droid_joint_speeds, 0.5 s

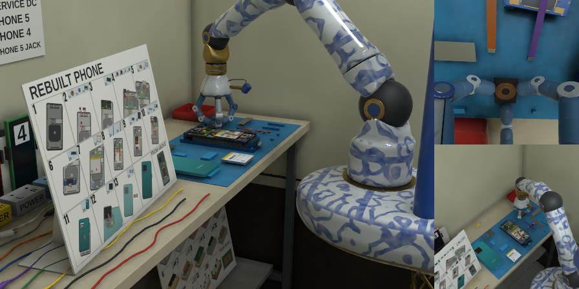R joints 16 38 -7 85 5 57 -86, 550 -184 7, -1 0 -100, 47 88 0, 34, tips 0 -26 132, 21 12 132, -21 12 132. Torso joints 404. Base. Camera -145 1287 477, 41 -86 -31, -90 -43 0

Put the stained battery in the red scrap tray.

[0.00, -0.02, 0.00, -0.02, 0.00, 0.04, 0.00, 0.72, 0.000, 0.000, 0.000, 0.004, 0.002, 0.000, -0.002, 0.002, 0.000, 0.000, 0.000, 0.000, 0.000]
